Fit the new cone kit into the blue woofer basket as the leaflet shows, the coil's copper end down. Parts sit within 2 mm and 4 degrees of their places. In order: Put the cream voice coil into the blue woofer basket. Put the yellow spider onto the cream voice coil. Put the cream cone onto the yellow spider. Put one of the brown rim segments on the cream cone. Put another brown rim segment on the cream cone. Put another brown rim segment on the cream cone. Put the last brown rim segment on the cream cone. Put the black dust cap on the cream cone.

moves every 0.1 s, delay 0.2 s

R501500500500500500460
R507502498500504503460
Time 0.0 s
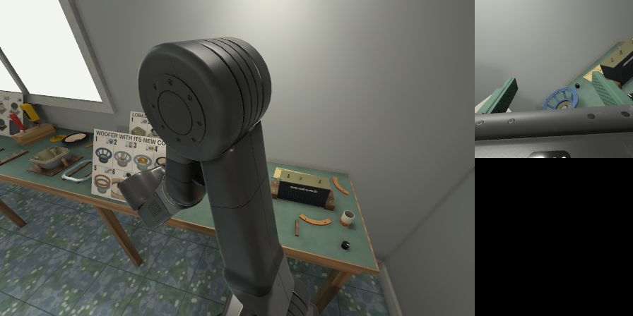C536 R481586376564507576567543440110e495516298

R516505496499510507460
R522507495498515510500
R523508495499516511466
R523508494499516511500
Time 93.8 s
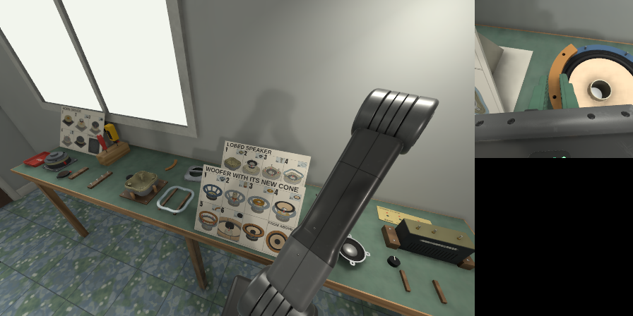C536 R599664398508565576600498491016e572537330

R499504499
R499504499
R499504499
R499503499
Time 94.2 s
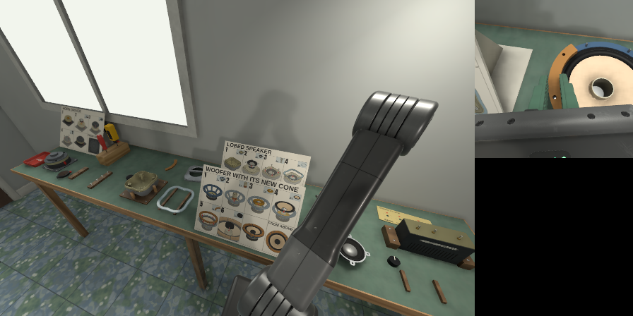C536 R599667398508565576600498491016e574539331

hold
hold
R499500499500500500510
R499500499500500500508
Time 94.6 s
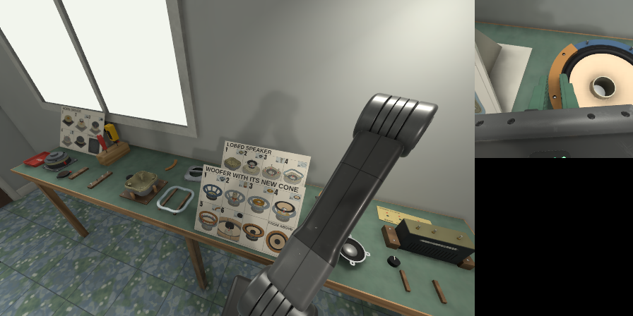C536 R599668398508565576600498491016e575540332

hold
hold
R498493500500498500500
R498483500499494500500
R497473499498490500500
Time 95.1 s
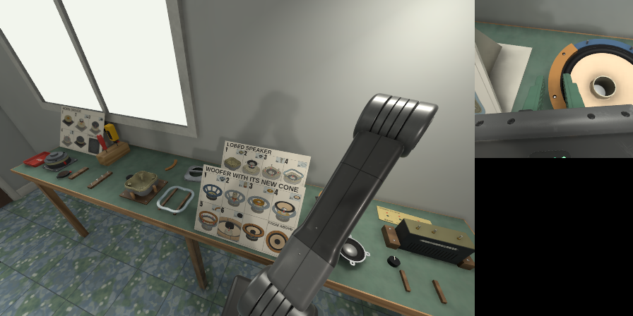C536 R599668398508565576600499491024e574540331

R496469499497485499500
R495468499496482499514
R496468499496482499500
R495468498496482499500
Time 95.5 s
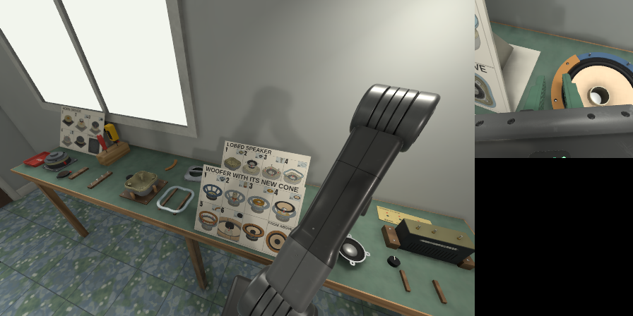C536 R598658398497566575600498506024e569534328

R493469498496482499500
R491469499496482499500
R488469500496481499500
R486470501496481498500
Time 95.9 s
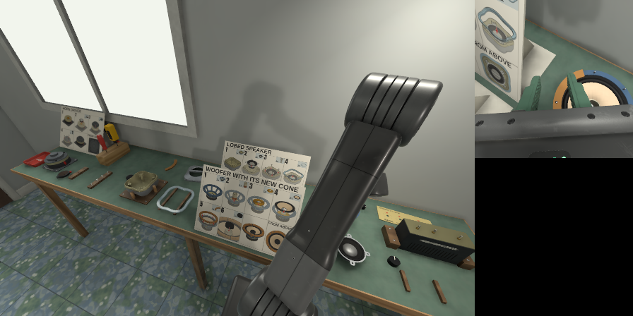C536 R596643398476571566593498536038e561528323

R483472502497482498500
R479475502497482498500
R476478503497481498500
R473481504497481498500
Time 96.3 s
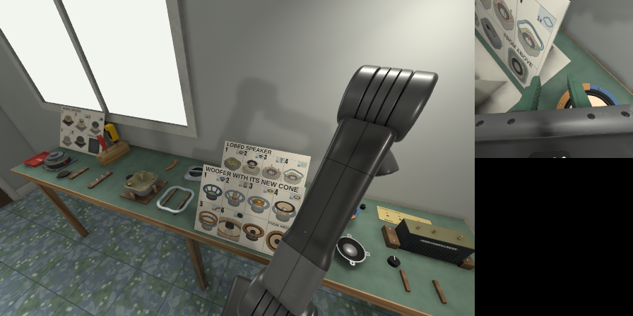C536 R590631398462576553580498560038e556525322

R471485505498482497500
R470489505498482497500
R468494505498481497500
R468497506498482497500
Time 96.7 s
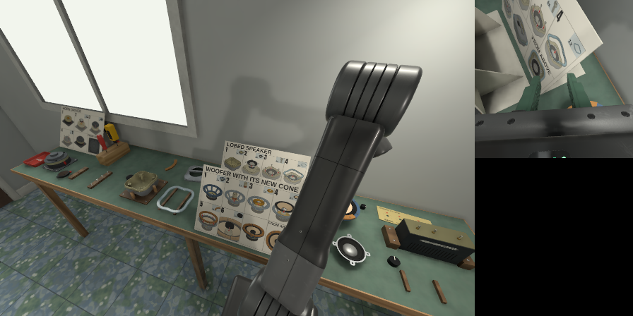C536 R580624400453579540563498577038e552524323

R468500506498482497500
R468502505498482497500
R469504505499481497500
R469505506499481497500
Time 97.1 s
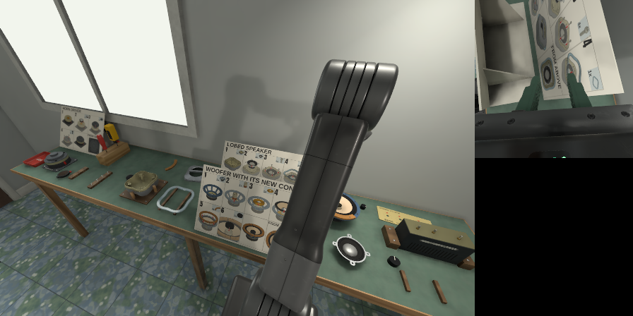C536 R567623403448582524540499592038e547525328

R470505506499482496500
R470506506500482496500
R470506505500482496500
R470506506500482496500
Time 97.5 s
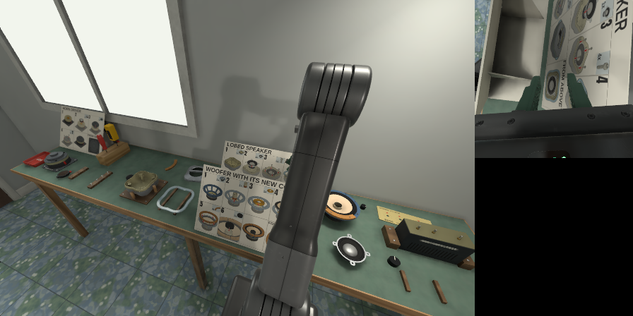C536 R554625406448585507513499599038e541527333

R470505506500482497500
R471506506500482497500
R472506506501482496500
R471506506502482496500
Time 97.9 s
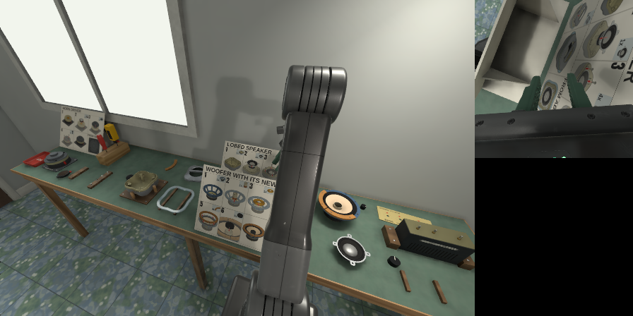C536 R540628409454588492483500598038e534529340

R471506506502482496500
R472506507501482497500
R472505507502482497500
R472506507502481497500
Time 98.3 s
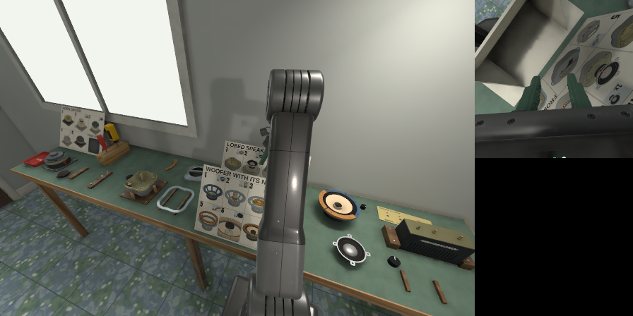C536 R528631412463591483457499590038e526532345

R471505507502481497500
R472506507503482497500
R472506507503482497500
R472505507503482498500
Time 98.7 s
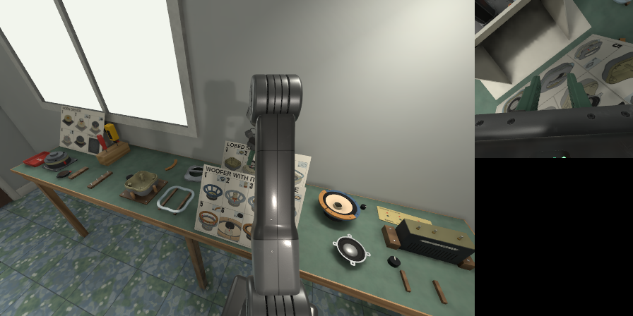C536 R515634416473593476433500574038e518535349

R472506508503482498500
R473506508504482498500
R472505508504482498500
R476504507503484498500
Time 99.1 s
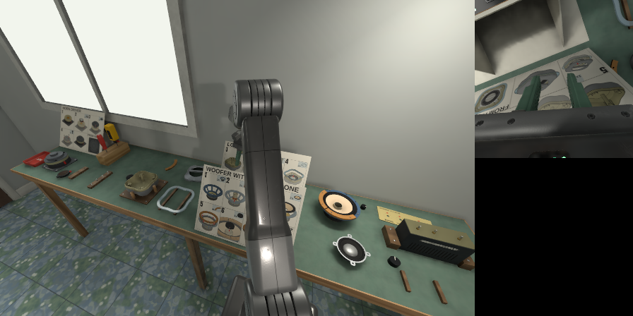C536 R505637419482595474417500556038e511537352

R481504505502488499500
R489502503502493500500
R496500500501497500500
hold
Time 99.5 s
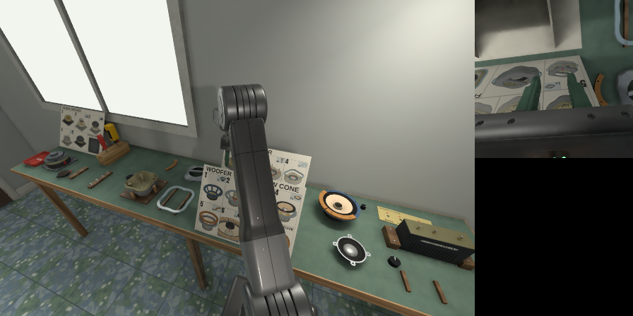C536 R494639423491596475406500535038e503541354

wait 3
R501499498
R502499497
R502499498
hold
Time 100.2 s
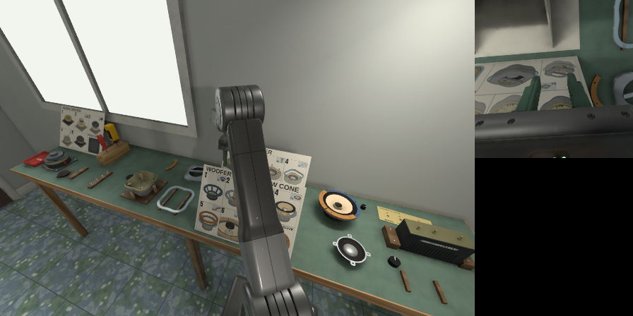C536 R493639423492597475406500533038e503541354

hold
hold
B500502500
B500509500
B500520500
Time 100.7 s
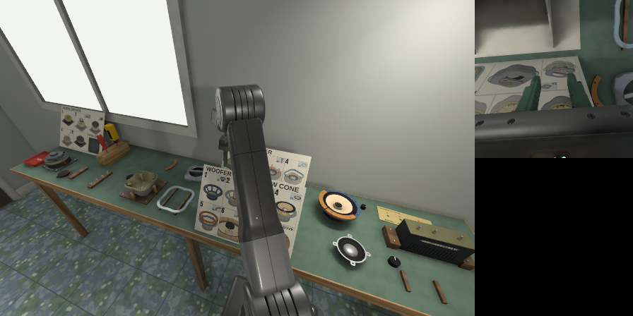C536 R494639423492597475406500533038e503541354

B500531501
B500541501
B499549501
B499556501
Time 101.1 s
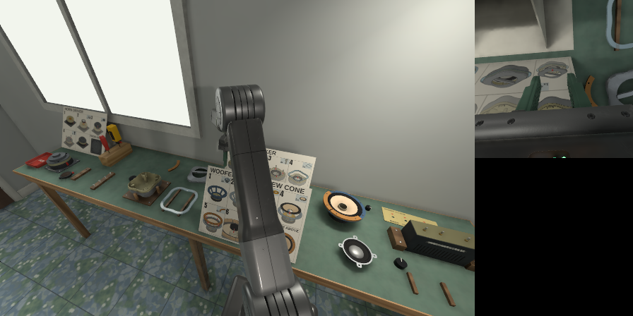C536 R493639423491597475406500533038e500541355

B499561501
B500565501
B500568502
B499568502
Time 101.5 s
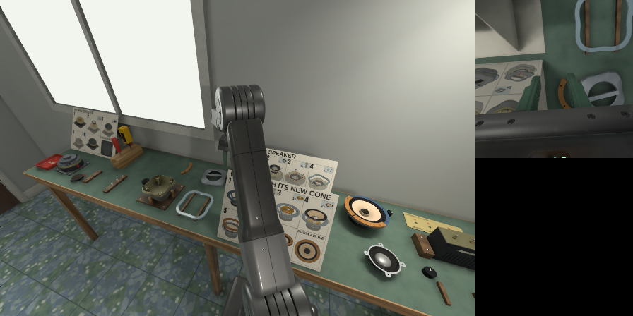C536 R493639423491597475406500533038e499541355

B499567501
B499564501
B499560501
B500553501
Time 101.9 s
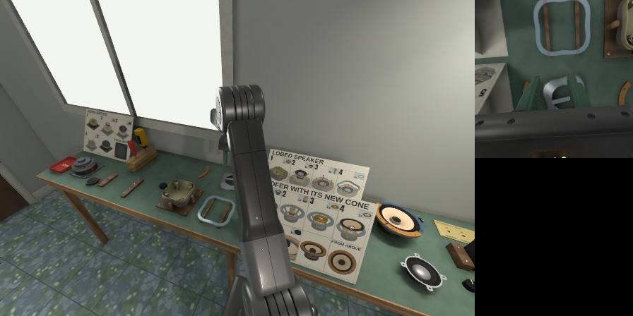C536 R494639423492597475406500533038e500541355

B500545501
B500537501
B499527501
B500516501
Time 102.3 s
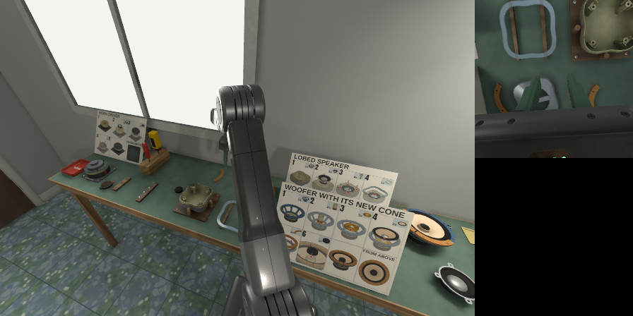C536 R494639422492597475406500533038e502541354

B500506500
hold
hold
hold
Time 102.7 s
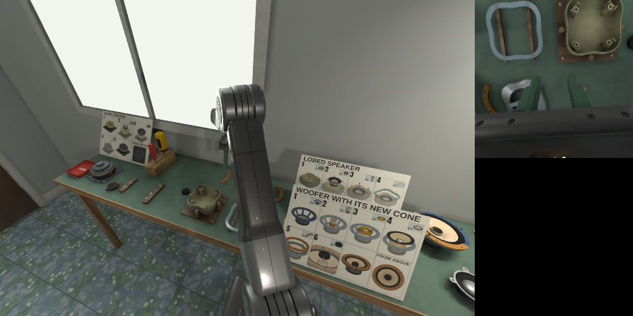C536 R494639422492597475406500533038e504540354

R499502502
R498517516503500499500
R496533531507500498500
R494541538508500497500
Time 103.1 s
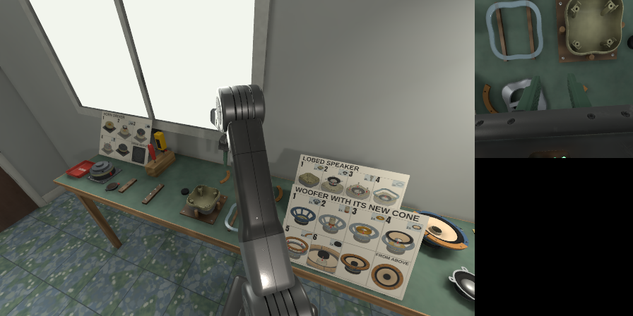C536 R493639423492597475406500533038e503541354

R494541539508500497500
R495541539509500498500
R495541539509501498500
R495539537509501497500
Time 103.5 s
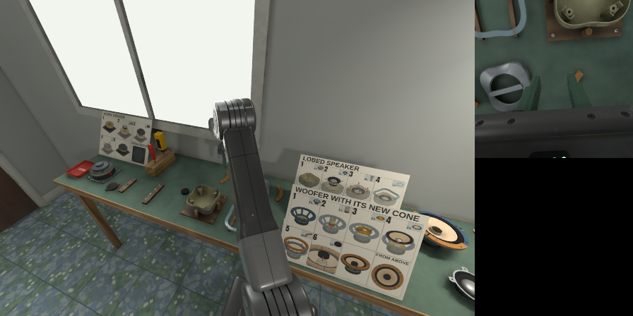C536 R491658440496599486406501533038e498558368

R495536535508500498500
R496527526506500499500
R498517517504500499500
R499506508503500499500
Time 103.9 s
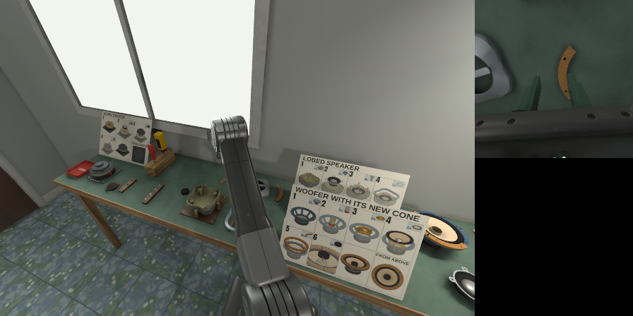C536 R489673454499600496406500534038e496570375

hold
hold
hold
R499509499
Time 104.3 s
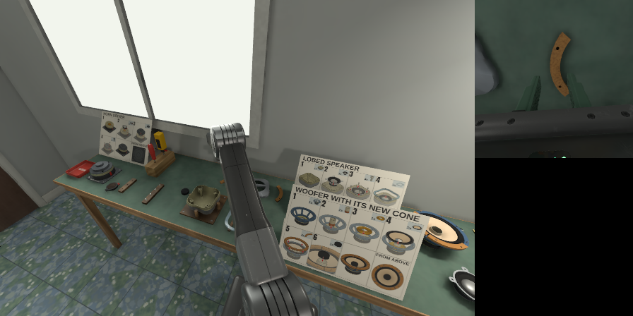C536 R488677459500600500406500534038e494576377

R498519499500501500500
R499522499
R500518500
R500513499
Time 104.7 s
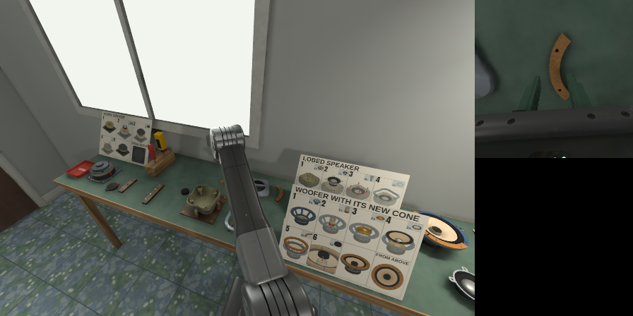C536 R488683459500600499406501535038e494580379

R500508499
hold
hold
R501499498501500500471
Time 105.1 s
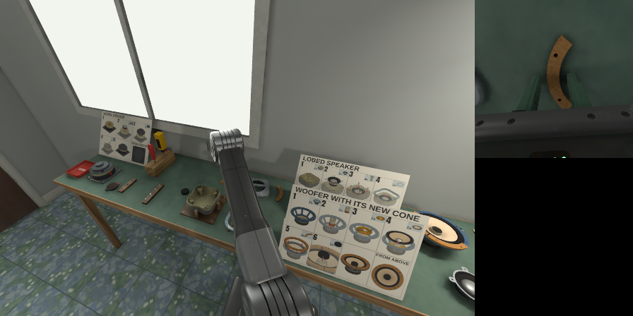C536 R487688459500600500406500535038e493582380

hold
hold
hold
hold
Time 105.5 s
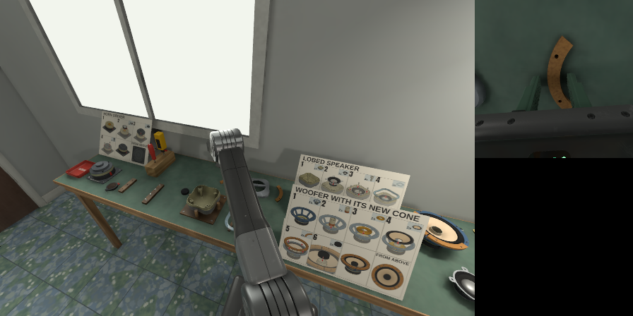C536 R488688459500600500406500535037e493582379

hold
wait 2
R501482499
R501465497
R504452492
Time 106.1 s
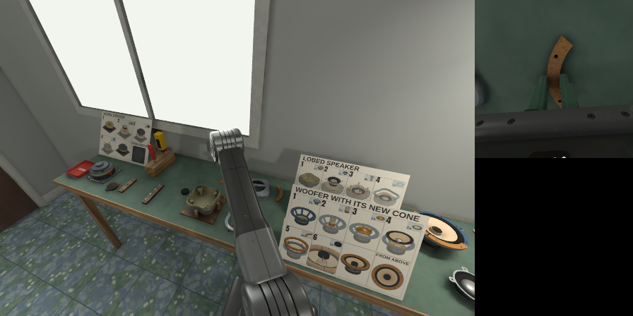C536 R488688459500600500406500535017e493582379

R507449486
R512448480
R515452474
R518458467499500500500
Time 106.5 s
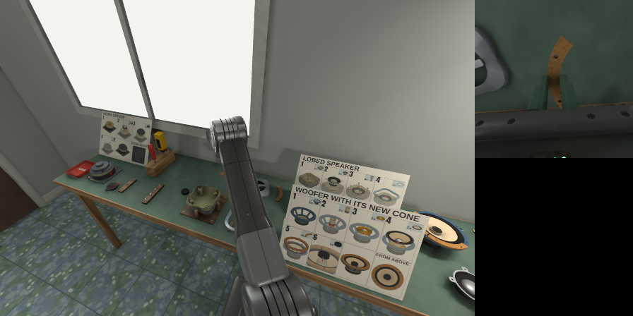C536 R490665454500600501406500535017e496564371

R521462463
R523467460
R524470458
R524475461498497501500
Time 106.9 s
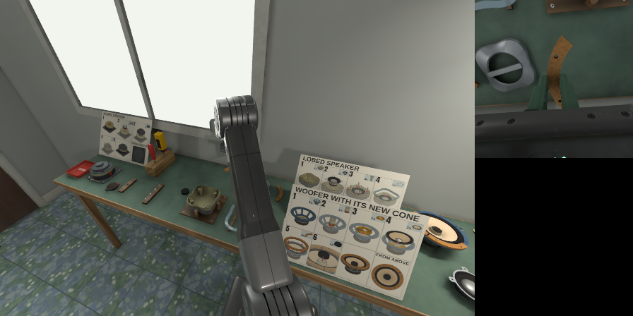C536 R499649439500600501406500535017e502545358

R523478466496493501500
R520482473493488501500
R518484478491485502500
R518486482491484502500
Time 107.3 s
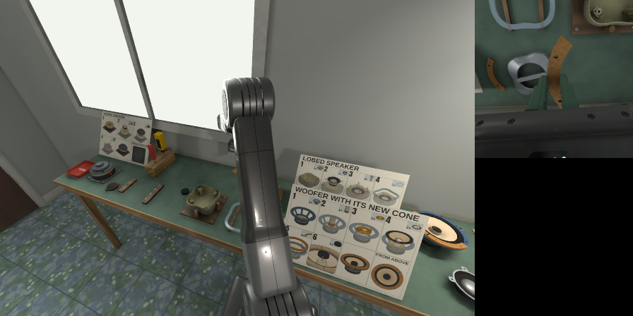C536 R508639425499600495403500525017e508534348

R518486483491483501500
R519485484491483500500
R521484485491483500500
R522484487490483499500
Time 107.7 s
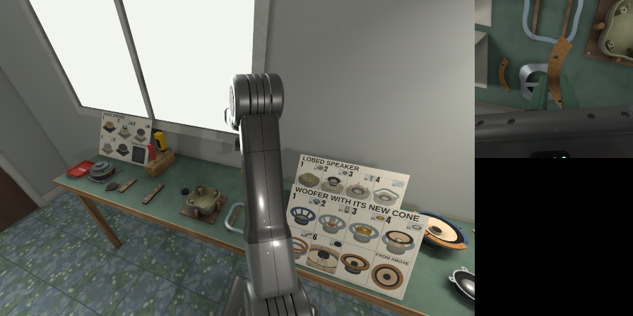C536 R514634419499599483400500504017e511533346

R522484488490484498500
R523485490491484498500
R523485491492483498500
R524485492491483497500
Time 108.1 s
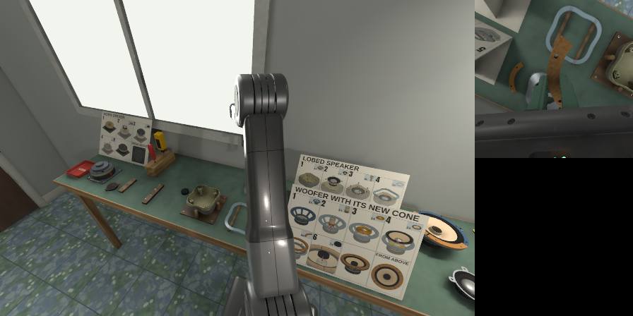C536 R525627413507595469403500476017e514533347

R525485493491483496500
R525485495492484496500
R525484496492484495500
R525484497493483494500
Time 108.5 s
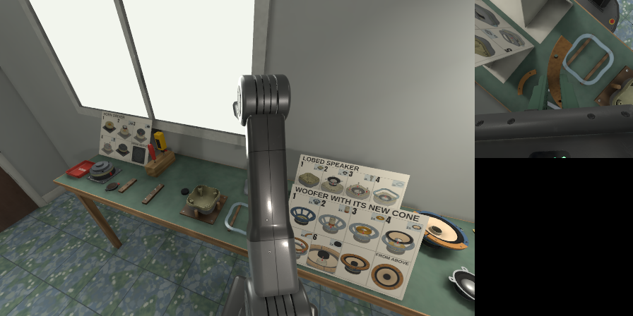C536 R535621411520590461412499453017e515534348

R526485499493483494500
R526485500493483494500
R526485501493483494500
R526485502494483493500
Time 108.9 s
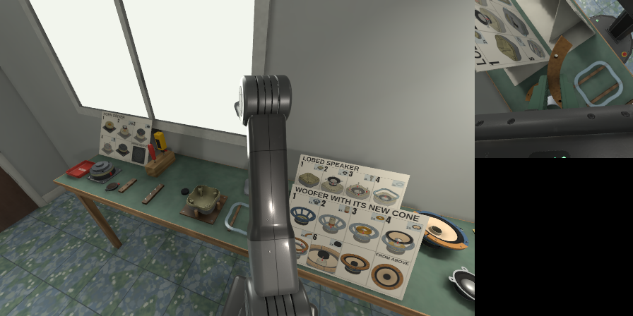C536 R545615411535584459424500435017e516534348

R526485502495483492500
R526485503495483492500
R526484503495484492500
R526485504496484492500
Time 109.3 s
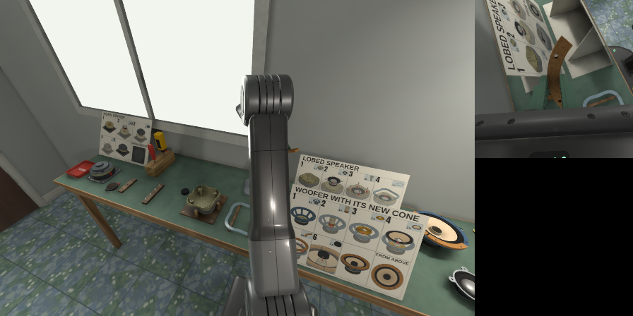C536 R557608412556575464446500416017e517533347

R525485504497484492500
R520487502498486493500
R514491501499490495500
R508495501499495497500
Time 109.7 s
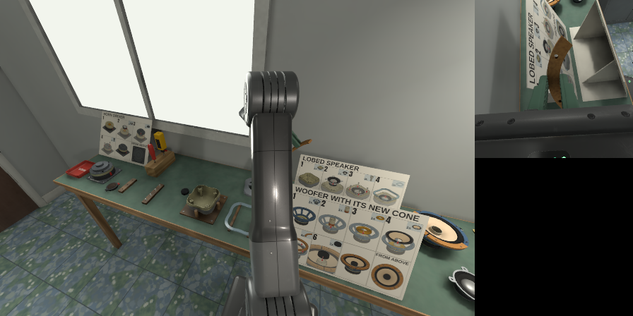C536 R567602414571566474466500406017e518531344

hold
hold
hold
hold
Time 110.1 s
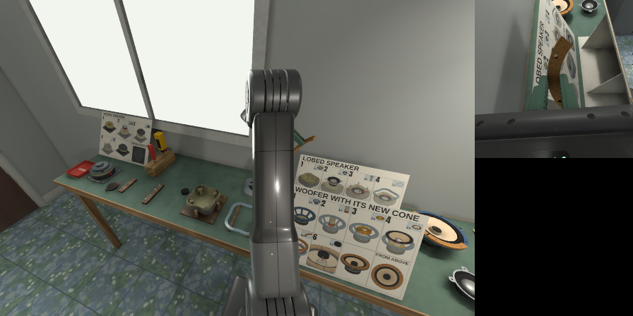C536 R569601415574564477470500405017e518531344

hold
B500498500
B500492500
B500483500
B500474500
B500466500
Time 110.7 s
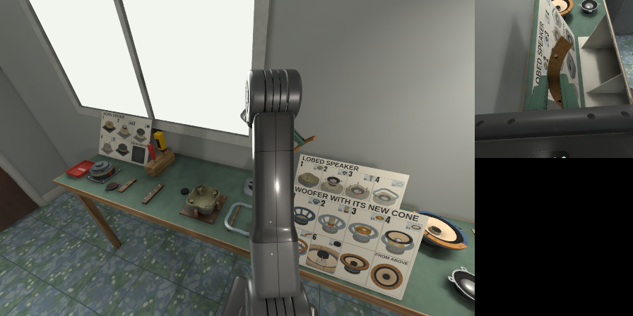C536 R569601415574564477470500405017e520531343

B500458500
B500451500
B500445499
B500440499
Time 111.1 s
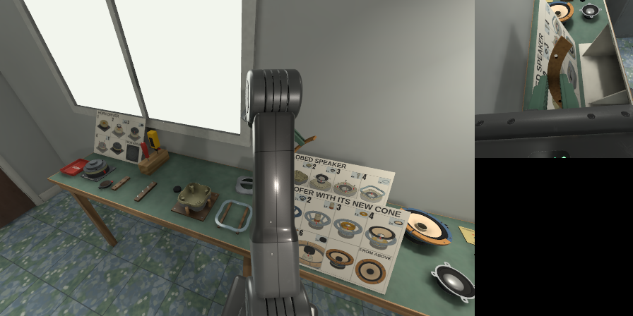C536 R570601415573564477470500405017e519530343

B500435500
B500432500
B500430500
B500429499
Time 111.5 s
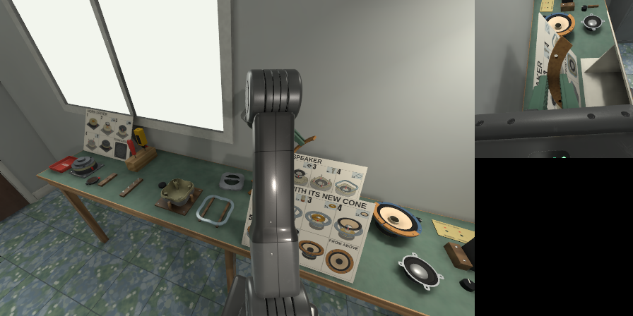C536 R569601415573564477470500405017e519531343

B500429500
B500431500
B500434500
B500437499
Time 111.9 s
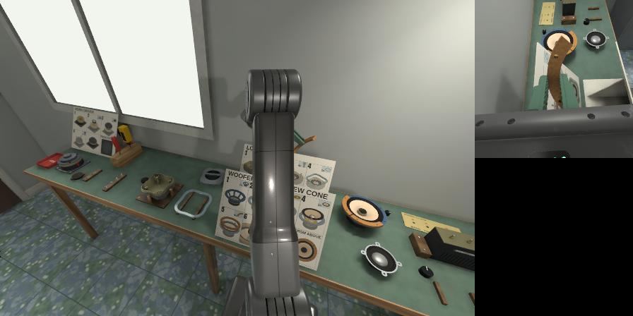C536 R569601415573564477470500405017e522531342

B500441499
B500447500
B499454500
B499461500
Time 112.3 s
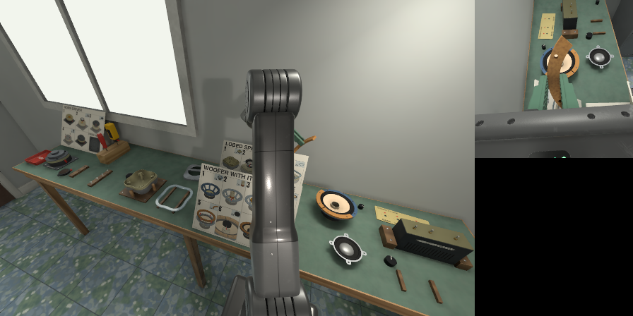C536 R569601415573564477470500405017e520531343

B500469500
B501478500
B500486500
hold
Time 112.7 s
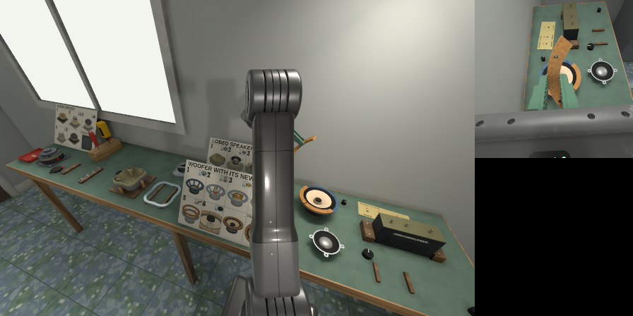C536 R569601415573564477470500405017e519531344

hold
hold
hold
hold
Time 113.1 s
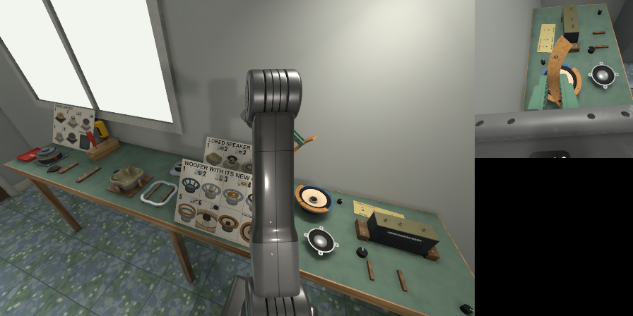C536 R569601415573564477470500405017e518531344

R502502499501500501500
R511516501502501507500
R522532503504501513500
R528540504505501516500
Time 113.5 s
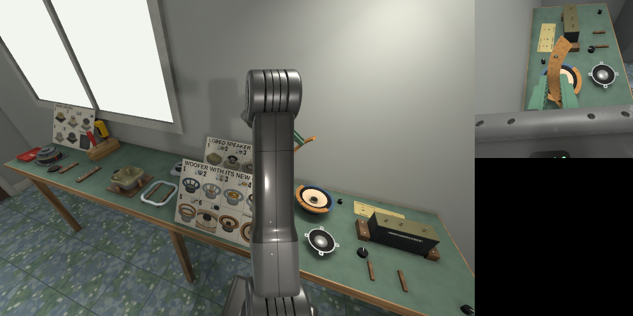C536 R570602415572565477470500405017e520531344

R527540503506501516500
R526539503506501516500
R526539504506501516500
R525540504506501516500
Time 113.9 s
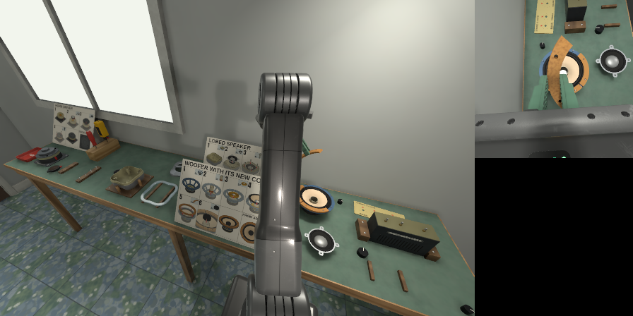C536 R581619417555581481468500405017e529534348

R524540504506501516500
R523540504506501516500
R523540504507501516500
R521541504507501516500
